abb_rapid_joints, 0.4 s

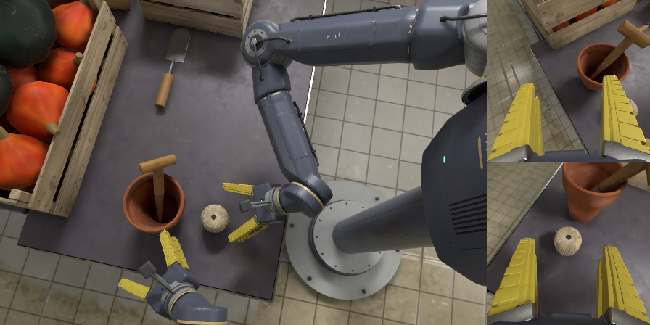R joints 59 21 -106 123 44 -118 -39, 494 -22 834, 73 6 -68, 9 -100 0, 104. L joints 34 24 -33 106 -163 81 -22, 679 93 936, 59 -49 -64, -64 -77 0, 105. Camera 464 106 1808, -1 -26 -97, -100 2 0
T_ROB_R: MoveAbsJ [58.5,21.4,-105.5,122.8,44.1,-117.7,-38.9], vmax, fine, tool0;
T_ROB_R: g_MoveTo 104.5;
T_ROB_L: MoveAbsJ [33.7,24.0,-32.8,105.6,-163.0,81.0,-21.6], vmax, fine, tool0;
T_ROB_L: g_MoveTo 104.5;

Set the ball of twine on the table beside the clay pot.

T_ROB_R: MoveAbsJ [57.1,21.4,-101.1,129.6,52.2,-130.0,-34.8], vmax, fine, tool0;
T_ROB_R: g_MoveTo 104.4;
T_ROB_L: MoveAbsJ [33.7,23.9,-32.8,105.6,-163.1,81.1,-21.5], vmax, fine, tool0;
